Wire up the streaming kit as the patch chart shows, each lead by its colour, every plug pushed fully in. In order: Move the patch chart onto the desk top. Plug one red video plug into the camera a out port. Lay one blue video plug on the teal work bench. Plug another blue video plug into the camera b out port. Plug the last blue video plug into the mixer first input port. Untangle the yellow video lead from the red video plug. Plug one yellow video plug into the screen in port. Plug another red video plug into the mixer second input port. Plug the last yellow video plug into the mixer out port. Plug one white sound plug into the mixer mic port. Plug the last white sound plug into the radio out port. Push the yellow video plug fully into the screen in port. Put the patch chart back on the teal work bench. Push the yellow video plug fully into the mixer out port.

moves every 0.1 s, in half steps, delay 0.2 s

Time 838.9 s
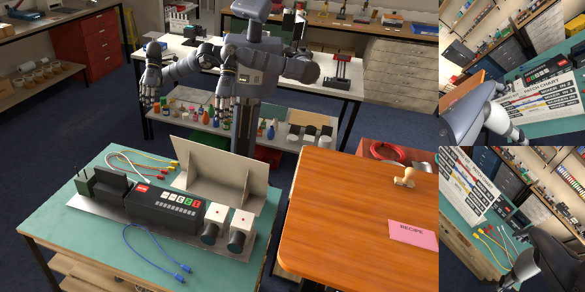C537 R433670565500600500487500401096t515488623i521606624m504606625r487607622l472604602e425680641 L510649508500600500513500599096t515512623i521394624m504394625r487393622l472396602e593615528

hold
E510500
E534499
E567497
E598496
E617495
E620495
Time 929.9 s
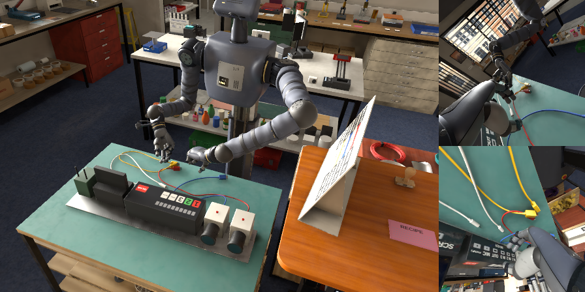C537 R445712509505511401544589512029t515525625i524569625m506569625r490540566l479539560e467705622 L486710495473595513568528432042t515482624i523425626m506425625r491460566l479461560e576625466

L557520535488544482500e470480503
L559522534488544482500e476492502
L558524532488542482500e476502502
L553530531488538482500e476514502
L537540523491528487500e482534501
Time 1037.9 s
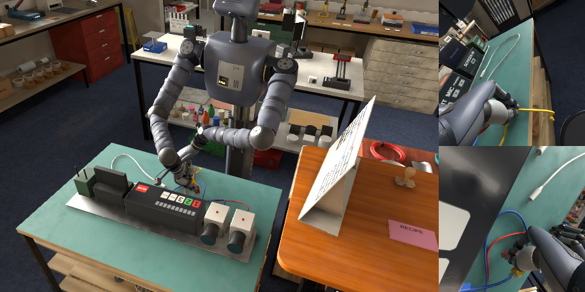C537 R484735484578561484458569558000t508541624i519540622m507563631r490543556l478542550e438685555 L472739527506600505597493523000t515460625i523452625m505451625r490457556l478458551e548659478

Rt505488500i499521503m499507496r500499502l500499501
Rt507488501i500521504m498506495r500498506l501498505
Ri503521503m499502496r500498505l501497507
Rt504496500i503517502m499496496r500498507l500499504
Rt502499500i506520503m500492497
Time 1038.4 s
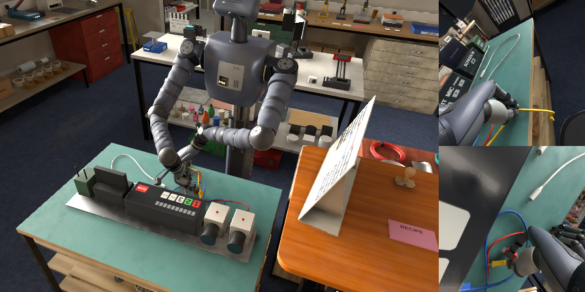C537 R484735484578561484458569558015t511531624i518549623m507572628r490542558l478541552e438685555 L472739527506600505597493523000t515460625i523452625m505451625r490457556l478458551e548659478

Ri506522503m500490496r500499504l500500502
Ri507524504m500488496
R501502502i507525504m500487496
Ri506525505m500485496r500500501l500500501
R501502502i506525505m501484496l501500501
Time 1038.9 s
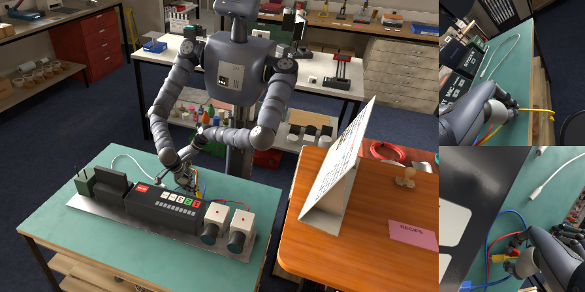C537 R484735484578561484458570558023t515527624i522554621m506575626r490540565l478540557e438684555 L472739527506600505597493523000t515460625i523452625m505451625r490457556l478458551e548659478

Ri506526505m501483495
R501500502i501507502m500500501
R496498502i499504502m500506503
R484492504i498502501
R474484507i498500501m500504502
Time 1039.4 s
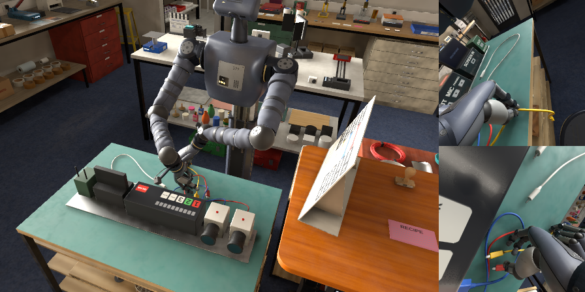C537 R485734484578561484457570558024t515527624i528573625m506559622r490540566l479540559e438684555 L472739527506600505597493523000t515460625i523452625m505451625r490457556l478458551e548659478

R470478507i497495500
R467476506i498492499m500501500
R465472507i498493499
R462470509
R452460512
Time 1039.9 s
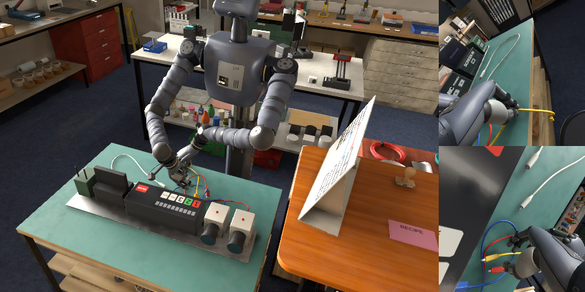C537 R478730486578561484458569558026t515527624i524571627m506566626r490540566l479540559e434683557 L472739527506600505597493523000t515460625i523452625m505451625r490457556l478458551e548659478

R441452516e449468516
R439450517e438452515
R442454515e441450513
R456462510e460462510
R470474507e474472507
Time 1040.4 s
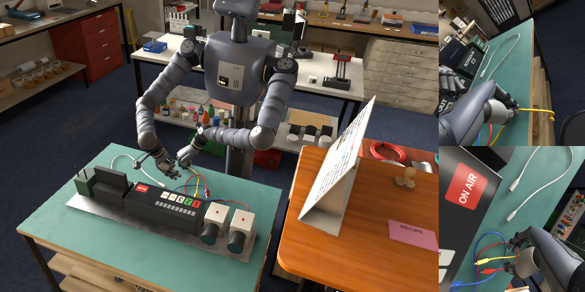C537 R465720489577561484458569558024t515527624i523567626m506566625r490540566l479540559e422676561 L472739527506600505597493523000t515460625i523452625m505451625r490457556l478458551e548659478

R487488505e486484503
R496496502
hold
hold
hold
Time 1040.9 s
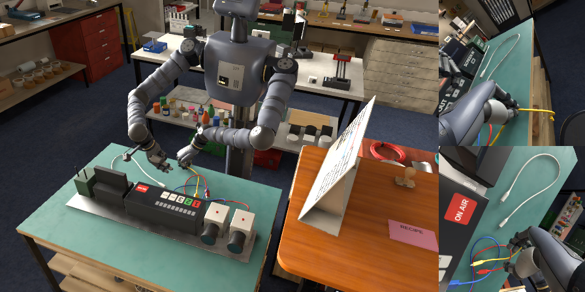C537 R457712492578561484458569558024t515527624i523567626m506566625r490540566l479540559e415669563 L472739527506600505597493523000t515460625i523452625m505451625r490457556l478458551e548659478

hold
R485488510500504500500 L496482502
R468476524500510500500 L494464506
R452466537500514500500e457470546 L490458507501500497500
R442460545500516500500e451462556 L489456508
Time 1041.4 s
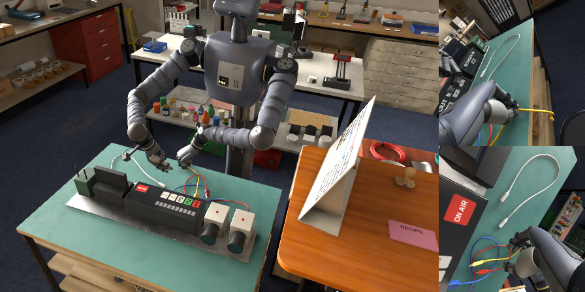C537 R455711492577561483458569559024t515527624i523567626m506566625r490540566l479540559e415669564 L472737527506600505597493523000t515460625i523452625m505451625r490457556l478458551e548658478

R432456548499518498500e455466565 L490452507501502497500
R429458549501520497500 L491450509504502498500
R424464550502522499500 L489444508504502498500
R422470549500522500500 L488440507505502497500
R419476548500524500500 L486436508505502497500
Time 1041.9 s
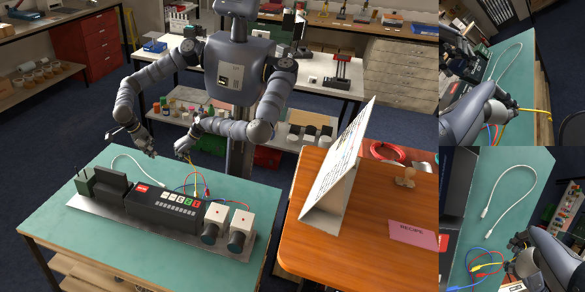C537 R439701504574561470469570565024t515527624i523567626m506566625r490540566l479540559e403661580 L469725529508599506597491522000t515460625i523452625m505451625r490457556l478458551e545650476

R416482547500524500500 L485436510505504497500
R415486545500524500500 L487438509506504499500
R414488546500524500500 L488438507506502499500
R415488545502526499500 L488436507505502497500
R415488545500526500500 L487436509505504497500
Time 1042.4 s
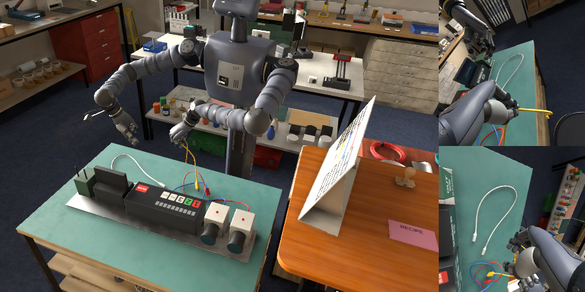C537 R415694516565561454485570570024t515527624i523567626m506566625r490540566l479540559e397653600 L465707532510599511598488519000t515460625i523452625m505451625r490457556l478458551e541639475

R421490543501524502500 L486436508506504499500
R428490539500520500500 L486438508506502499500
R445492529500516500500 L488448507505502497500
R461494521500512500500 L491460505504502498500
R481498510 L497476504502502499500
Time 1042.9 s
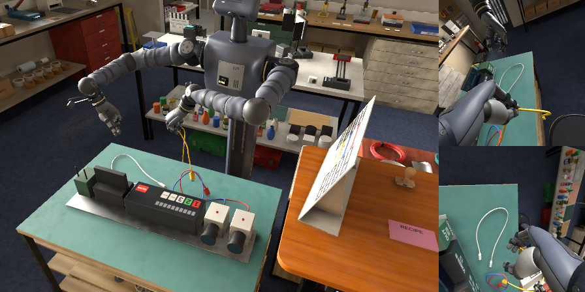C537 R392692528553561441501569572024t515527624i523567626m506566625r490540566l479540559e396645612 L462690534512598516598486516000t515460625i523452625m505451625r490457556l478458551e539629475

R495500503501502502500
L500500500
hold
L500500500
hold
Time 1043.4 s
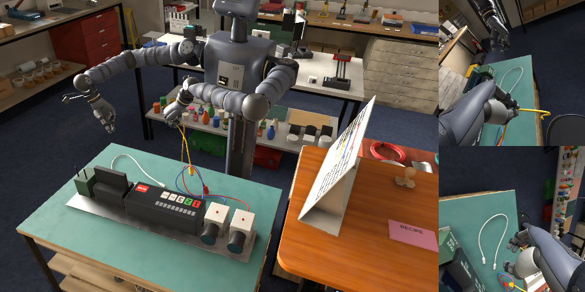C537 R387691531549561438505569572024t515527624i523567626m506566625r490540566l479540559e396643615 L461684535513598517598484514000t515460625i523452625m505451625r490457556l478458551e538625475

hold
R501498502
hold
hold
hold
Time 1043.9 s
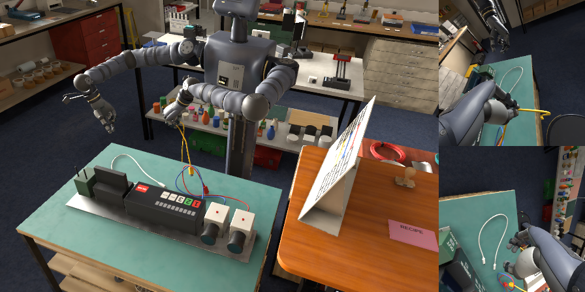C537 R387691531549561438505569572024t515527624i523567626m506566625r490540566l479540559e396643615 L461684535513598517598484514000t515460625i523452625m505451625r490457556l478458551e538625475

R504504503494496506500t500495500i500505499m500505500
R506506506487490514500
R507508510479484520500i500504500
R509510513475480525500
R511512517472478529500
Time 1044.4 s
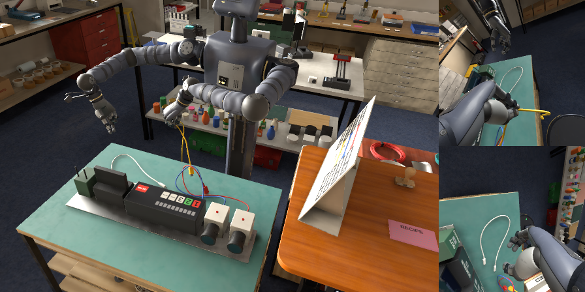C537 R388692532548560436496574567032t515523624i523571625m506570625r490540566l479540559e396641618 L461684535513598517598484514000t515460625i523452625m505451625r490457556l478458551e538625475

R515514519471476531500
R519514519471472531500
R522512520470470529500
R526512523472470529500
R527512524475470529500
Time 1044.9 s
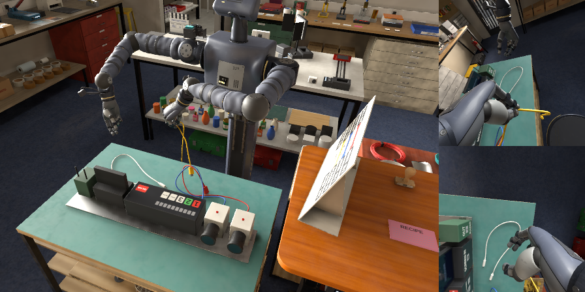C537 R392696536548556432460582540034t515522624i523571626m506571625r490540566l479540559e399626632 L461684535513598517598484514000t515460625i523452625m505451625r490457556l478458551e538625475

R531512524474468528500e517454518
R535512527474466528500e517462518
R540510528474466528500
R545510528473466526500
R547512529472466524500
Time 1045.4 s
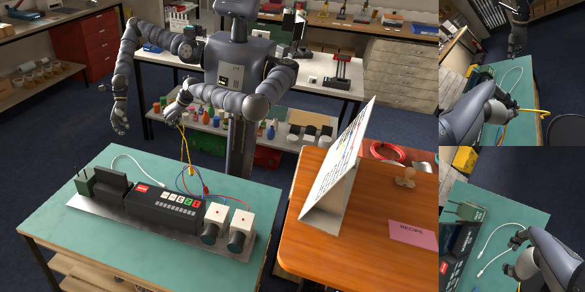C537 R401699543554553434432573503034t515522624i523571626m506571625r490540566l479540559e404610638 L461684535513598517598484514000t515460625i523452625m505451625r490457556l478458551e538626475

R553512531471466522500
R555512532471468522500
R558514532470468521500
R562514535467468520500
R566514539465470519500
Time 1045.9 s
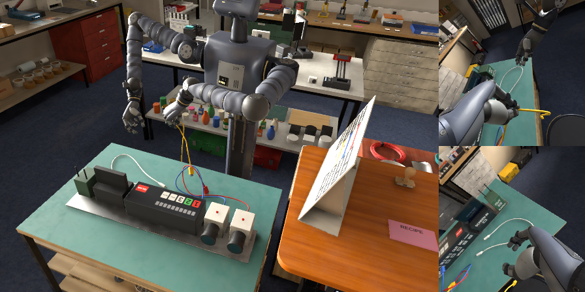C537 R415702552562550439422551462034t515522624i523571626m506571625r490540566l479540559e406605640 L461684535513598517598484514000t515460625i523452625m505451625r490457556l478458551e538625475

R567514541462474518500
R570516542460476515500
R572518536461478512500
R571520530465480512500
R563524512473486510500
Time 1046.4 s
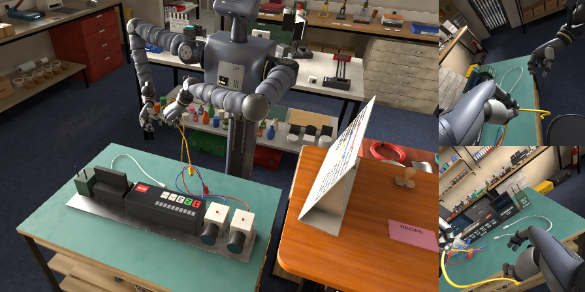C537 R434706563570540441430518431034t515522624i523571626m506571625r490540566l479540559e404612639 L461684535513598517598484514000t515460625i523452625m505451625r490457556l478458551e538625475

R558526494482490505500
R555528480
R554530469496498500500
R546526467
R533520473
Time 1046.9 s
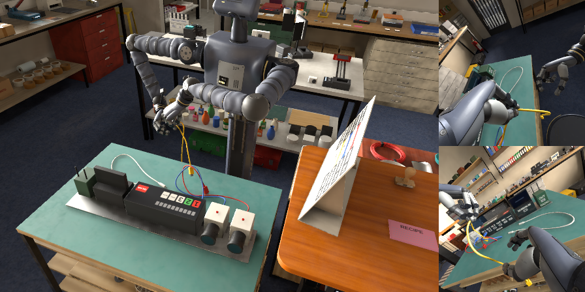C537 R451713562573534441437501422034t515522624i523571626m506571625r490540566l479540559e401630635 L461684535513598517598484514000t515460625i523452625m505451625r490457556l478458551e538625475

R518510486
R505504497
hold
hold
R510504490t500504500i500495500m500496500
R522510481t500505500i500494500m500495500
